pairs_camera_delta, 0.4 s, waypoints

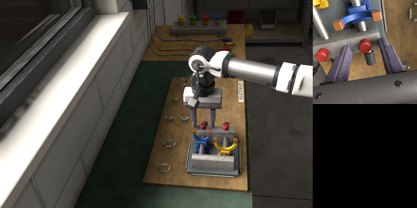R 147 60 1095, 9 82 57, -98 -3 20, 43. Camera 782, -9 -82 -57

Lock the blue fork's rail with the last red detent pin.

position x=+15 y=-58 z=-19
